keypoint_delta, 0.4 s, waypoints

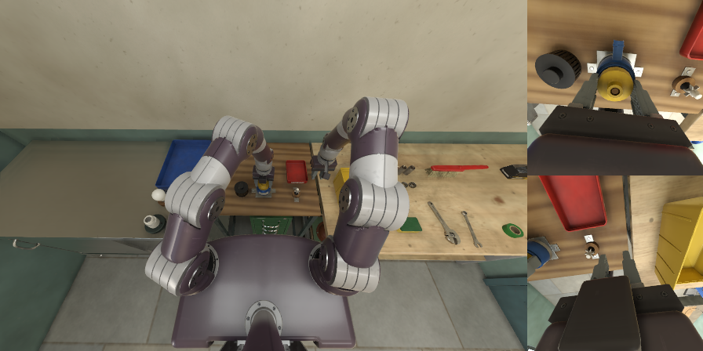R 248 689 438, -1 100 0, 100 1 1, 28. L -1 755 433, -1 100 0, 99 0 -11, 58. Base. Head 0 57. Camera 830, 0 84 54, 100 0 0

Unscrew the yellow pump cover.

R500500500 L500500500490501509512501492 B500500500
